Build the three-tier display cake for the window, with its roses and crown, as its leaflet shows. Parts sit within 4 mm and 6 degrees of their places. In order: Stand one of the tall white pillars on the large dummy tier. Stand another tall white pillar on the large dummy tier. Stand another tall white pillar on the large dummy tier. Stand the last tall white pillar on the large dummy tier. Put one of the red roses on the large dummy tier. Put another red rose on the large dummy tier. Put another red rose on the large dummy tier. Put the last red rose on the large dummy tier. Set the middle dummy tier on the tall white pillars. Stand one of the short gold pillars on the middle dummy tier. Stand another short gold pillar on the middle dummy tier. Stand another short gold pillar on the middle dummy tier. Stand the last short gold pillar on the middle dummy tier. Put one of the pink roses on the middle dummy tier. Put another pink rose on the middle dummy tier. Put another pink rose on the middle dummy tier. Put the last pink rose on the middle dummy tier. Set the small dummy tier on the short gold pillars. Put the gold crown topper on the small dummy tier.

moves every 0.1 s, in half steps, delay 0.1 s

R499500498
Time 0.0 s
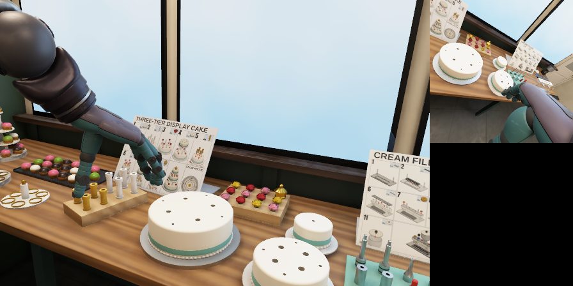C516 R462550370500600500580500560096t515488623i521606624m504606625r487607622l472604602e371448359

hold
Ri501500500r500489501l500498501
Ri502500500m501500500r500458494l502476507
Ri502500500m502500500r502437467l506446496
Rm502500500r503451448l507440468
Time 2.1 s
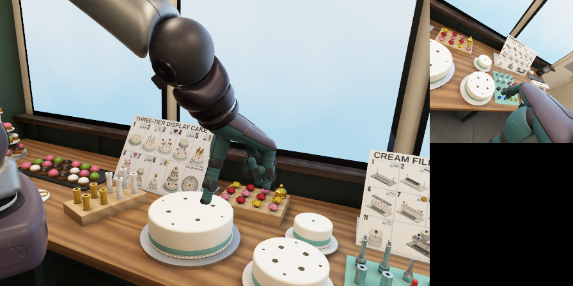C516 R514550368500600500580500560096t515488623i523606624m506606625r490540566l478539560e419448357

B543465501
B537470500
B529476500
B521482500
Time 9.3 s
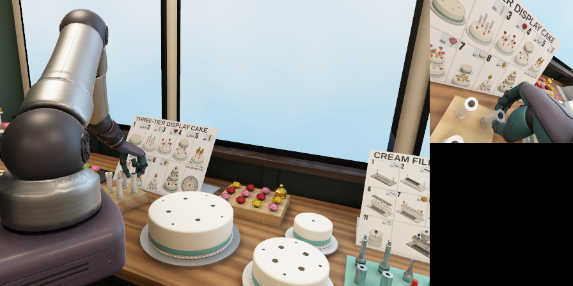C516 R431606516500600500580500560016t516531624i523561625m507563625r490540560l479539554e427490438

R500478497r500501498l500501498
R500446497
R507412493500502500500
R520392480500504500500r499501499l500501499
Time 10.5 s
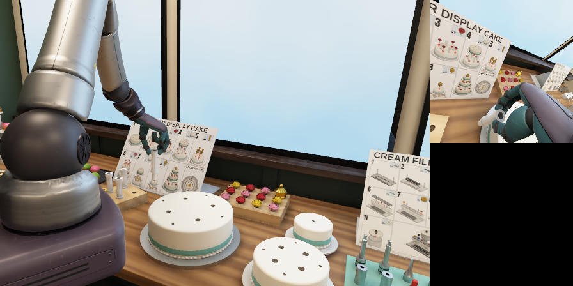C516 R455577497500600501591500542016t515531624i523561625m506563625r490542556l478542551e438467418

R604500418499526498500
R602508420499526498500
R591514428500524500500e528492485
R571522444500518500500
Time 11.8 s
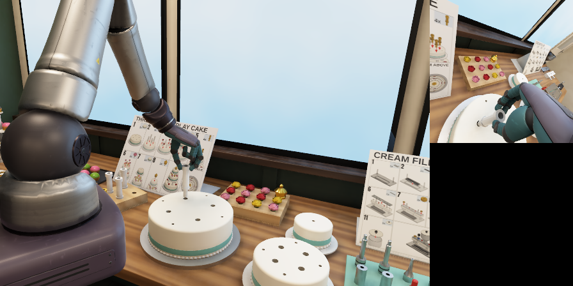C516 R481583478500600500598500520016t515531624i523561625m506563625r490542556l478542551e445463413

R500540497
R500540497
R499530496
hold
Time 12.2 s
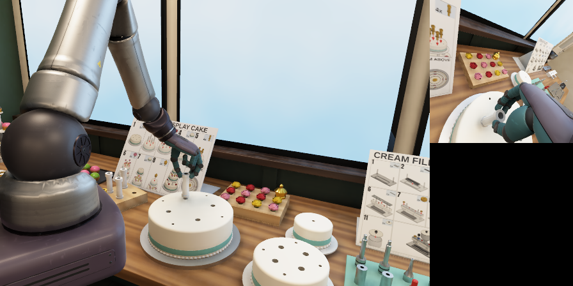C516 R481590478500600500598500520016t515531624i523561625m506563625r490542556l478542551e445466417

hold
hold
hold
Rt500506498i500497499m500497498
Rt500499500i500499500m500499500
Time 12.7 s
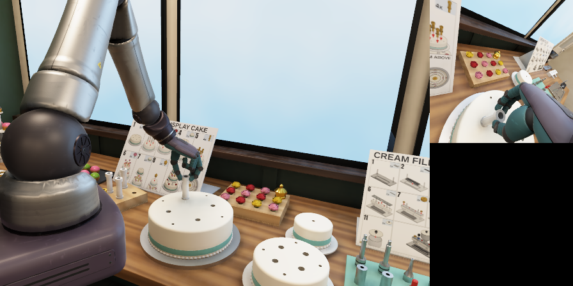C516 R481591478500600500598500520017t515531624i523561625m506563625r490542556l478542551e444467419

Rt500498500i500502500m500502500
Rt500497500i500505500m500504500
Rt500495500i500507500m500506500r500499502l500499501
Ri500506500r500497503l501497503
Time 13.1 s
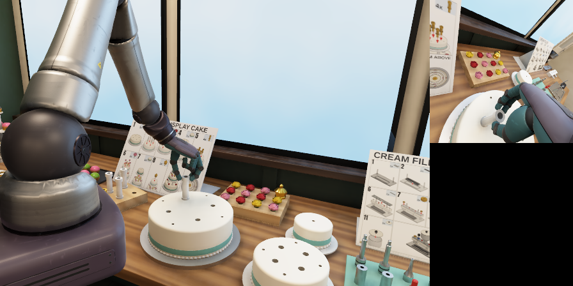C516 R481591478500600500598500520023t515527624i524565625m506566625r490542556l478542551e444467419

Rr500499506l500499503
Rr500500504l500500504
R500492497r500500503l501499505
R500478497r500500502l500500503
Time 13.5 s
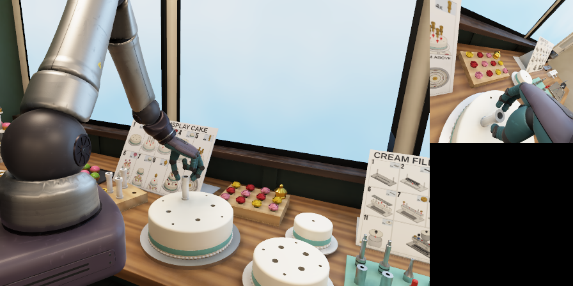C516 R481591478500600500598500520031t515524624i524569625m506570625r490541562l478540555e444467419

R483466504500502500500t500498500i500503500m500503500r500500502l500500502
R457458516500504500500r500500502l500500502
R426466531500508500500t500498500r500500502l501499502
R401482541500512500500r500500502
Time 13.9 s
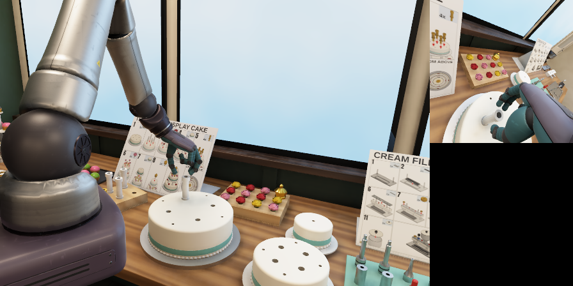C516 R477585480500600500598500519035t515522624i524572625m506572625r490540564l478540559e444465416

R386500547500514500500
R383512549500514500500
R382520548500514500500
R383526546500516500500
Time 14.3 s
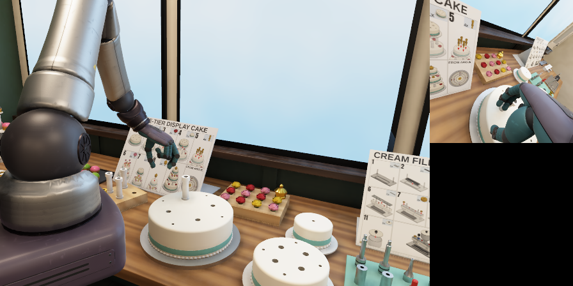C516 R458585489500600500599500511036t515522624i524572625m506573625r490540566l479539560e437469421

R383530546500514500500e455560554
R384534548500514500500
R386538547501514502500
R388542546501514502500
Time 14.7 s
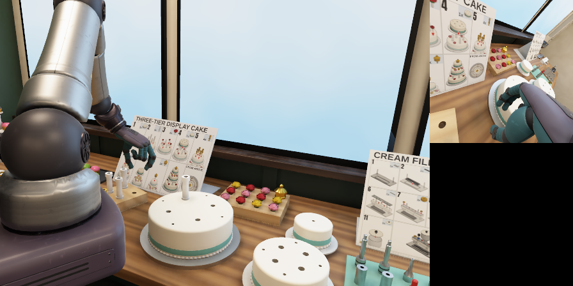C516 R436592499501600500600499501036t515522624i524572625m506573625r490540566l479539560e427481432

R403542540501512502500
R425542529500508500500
R454532518500506500500
R477518506
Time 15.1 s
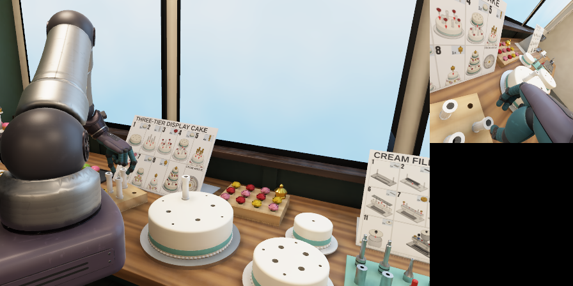C516 R422599505501600500600499495036t515522624i524572625m506573625r490540566l479539560e419493438

hold
hold
hold
R500512500
R500524500
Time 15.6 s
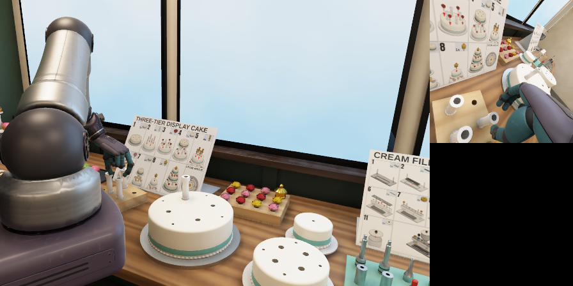C516 R421600505500600500600500494036t515522624i524572625m506573625r490540566l479539560e419494438

R500530500
R499528498t500506500i500495500m500494500
R500518497t500501500i500499500m500499500
R500510497t500506499i500498500m500497499r500500499l500500499
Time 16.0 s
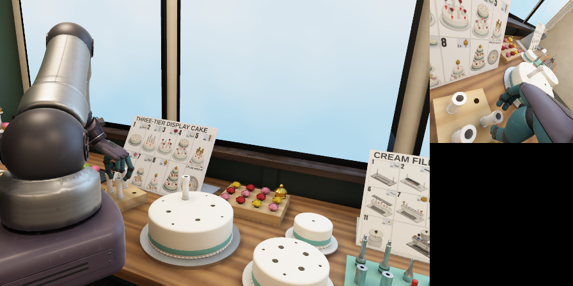C516 R421604505500600499600500494033t515523624i524571625m506571625r490540566l479539560e418498440

Rt500504500i500496500m500495500r500500501l501500500
Rt500503500i500496500m500496500r500500501l501500500
Rt500502500i500496500m500496500l500500501
Rt500503500i500496500m500496500
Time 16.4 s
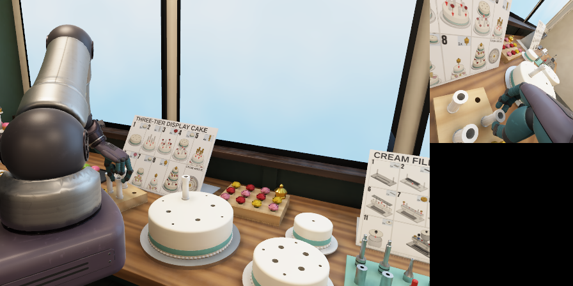C516 R421606505500600500600500494023t515528624i524566625m506566625r490540566l479539560e418498440

Ri500496500
Rt500499500i500499500m501500500
R500480497t500504499i500499500m500498499r500500499l500500499
R500446497t501510497i499497499m500496498r500500497l500500497
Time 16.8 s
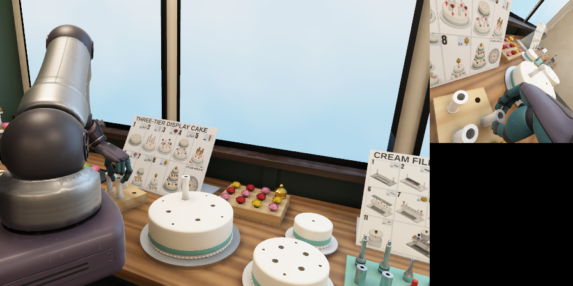C516 R421606505500600500600500494020t515529624i524563625m506564625r490540567l479539560e418498440

R507412490501498502500t501513496i499495498m500494497l501500497
R523388477501494502500t501511497r500500497e529416457
R546390455500488500500t500507499i500496499m500495499r500500497l501501497e541400444
R567406432500484500500r500500497
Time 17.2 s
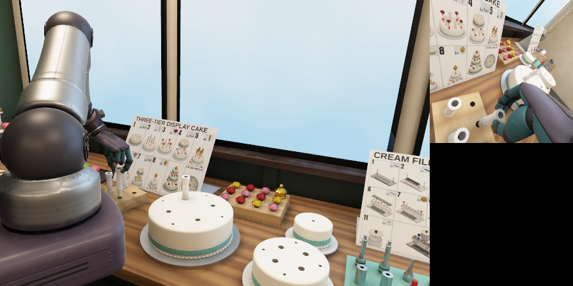C516 R422594504500600500600500496017t516531623i523563625m507564625r490540563l479539557e420489436

R584430415500480500500t500509498m499494498r500500497l500500498
R593450407500478500500t501511497i499496499r500500497l500500498
R600466402499476498500t501512496m500493497l500500498
R601476401499474498500i499495498r500501497l500501498
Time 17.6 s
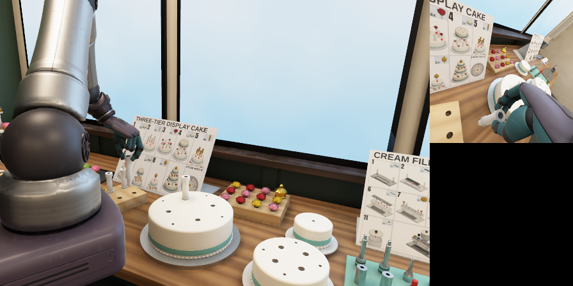C516 R435581492500600501600500507017t515530624i524562625m506563625r490540560l479540554e428471422

R602486398500474500500t501513496i499494498m500492497l500501498
R602492398500474500500
R602502398500476500500i499495499r499501499l500501499
R601508401500476500500
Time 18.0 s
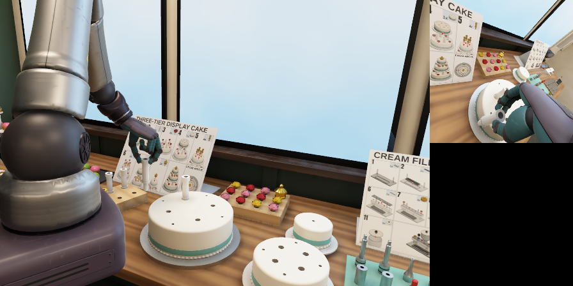C516 R453578475500600501598500522016t516531624i523562625m506563625r490541557l479541552e435459408

R589518412500478500500
R569524428500482500500r500502499e521488475
R544522451500488500500
R523514474
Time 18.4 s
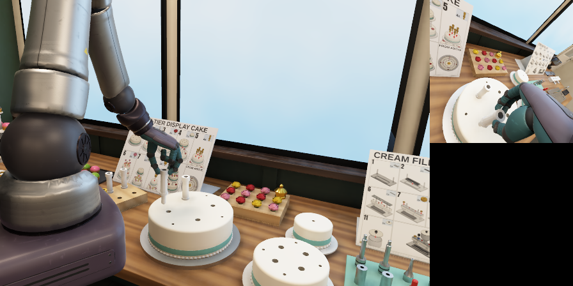C516 R468580460499600501594500535016t516531624i523562625m506563625r490542556l478542551e439455399

Rt500510498i500496499m499493498
Rt500508498i500497499m500494498
hold
hold
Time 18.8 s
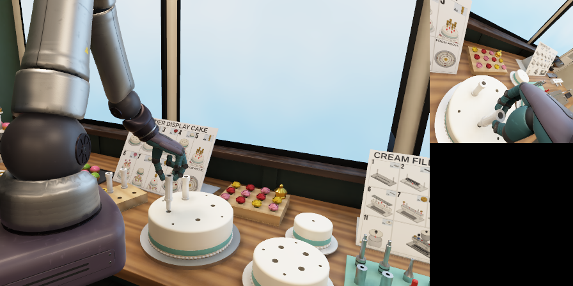C516 R471582457499600501593500537017t515530624i524562625m506563625r490543556l478542551e440455399

R501506494
R500514493
R500524493
R501532494
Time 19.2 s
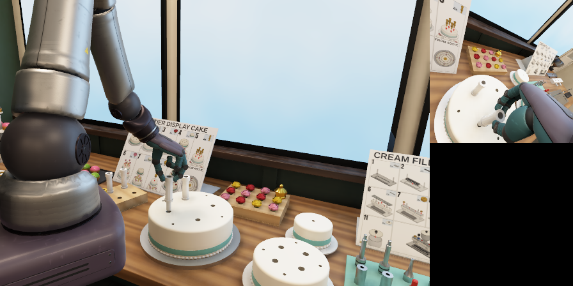C516 R471584456500600500593500537017t515530624i524562625m507563625r490543556l478542551e440455401

R500538497
R500540497
R500530497
hold
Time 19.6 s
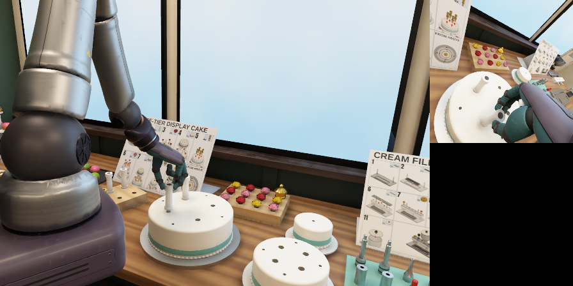C516 R471589456499600500593500537017t515530624i524562625m507563625r490543556l478542551e439458406

hold
Rt500510498m499494498
Rt500512497
Rt500513496i499496499m499493497
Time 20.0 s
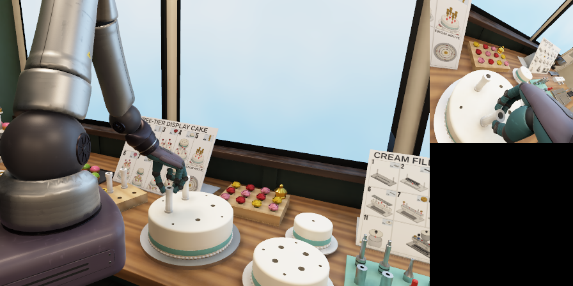C516 R471591456500600501593500537017t515530624i524562625m507563625r490543556l478542551e439459408

R500498497t501513496
Rm500492497
hold
hold
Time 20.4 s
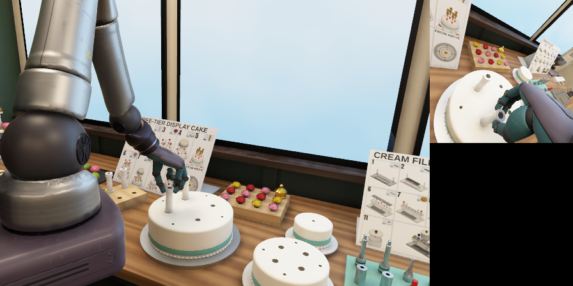C516 R471591456500600500593500537016t515531624i524562625m506563625r490543556l478542551e439459407

Rt500508498i500497499m500495498
Rt500501500i500499500m500499500
Rt500498500i500502500m500502500
Rt500497500i500504500m500504500
Rt500495500i500506500m500506500r500499501l500499501
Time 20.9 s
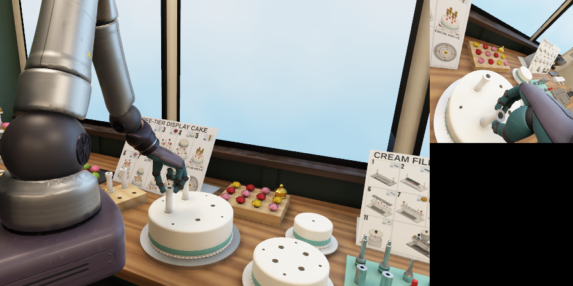C516 R471591456499600500593500537019t515529624i524563625m506564626r490543556l478542551e439459407

Rt500495500i500505500m500505500r500499502l500500503
Rt500497500r500498506l500499503
Rr500499504l501498506
R499494498i500501500r500497504
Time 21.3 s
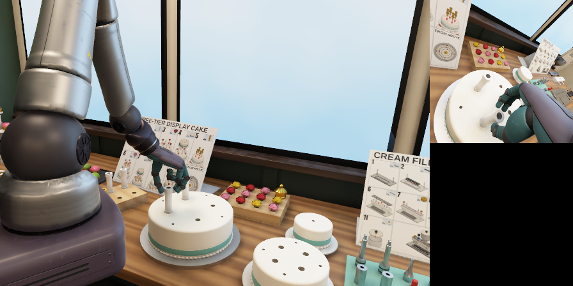C516 R471591456500600500593500537030t515524624i524569625m506570625r490541560l478541554e439459407

R499484498r500498503l500500503
R492474506t500497500i500503500m500502500r500499503l500500502
R475472527500500500500
R458478555500498500500
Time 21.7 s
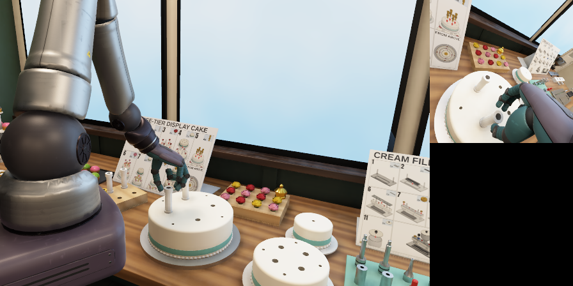C516 R471589457499600500593500537032t515524624i524570625m506571625r490539564l478540558e439458406

R439488580r500501501
R429498593500496500500r500501501
R423504599500496500500r500501501
R423508599500496500500r500500501
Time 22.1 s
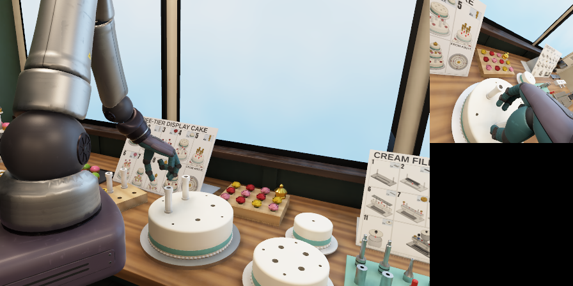C516 R462587469500600500592500538036t515521624i524572625m506572625r490540565l478539559e438460409

R423512599500496500500
R423514599
R423516599500496500500
R425516598
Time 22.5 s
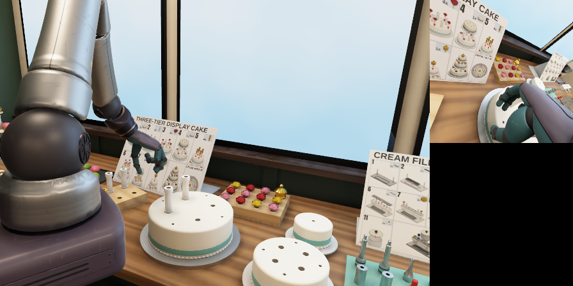C516 R449589486500600500591500540036t515521624i524572625m506572625r490540566l478539559e434467419

R425518598500496500500e478566562
R425520598e478572562
R425522598502496499500e474578560
R425524598
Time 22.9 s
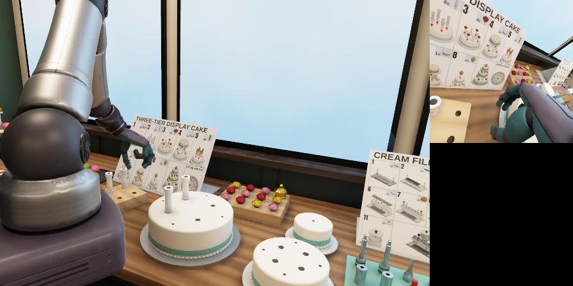C516 R436592504500600499591500542036t515521624i524572625m506572625r490540566l478539559e431478429

R425528595501496502500
R433530585501496502500
R447530567
R464526546
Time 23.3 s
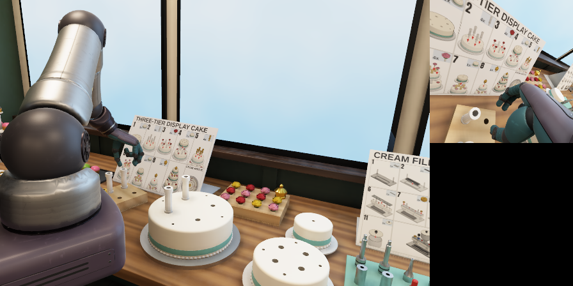C516 R424597521500600499590500544036t515521624i524572625m506572625r490540566l478539559e425493439

R482516523
hold
hold
hold
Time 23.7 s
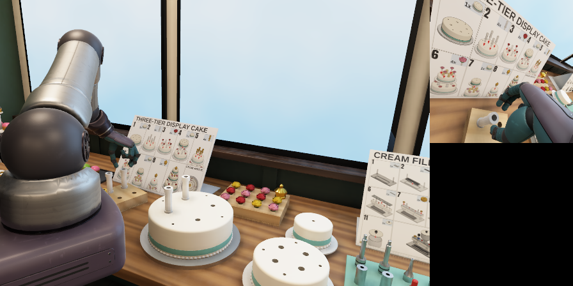C516 R419600527500600499590500545036t515521624i524572625m506572625r490540566l478539559e423501442

R499518498
R496534498t500505500i500495500m500495500
R496536498t500510500i500490500
Rm500495500
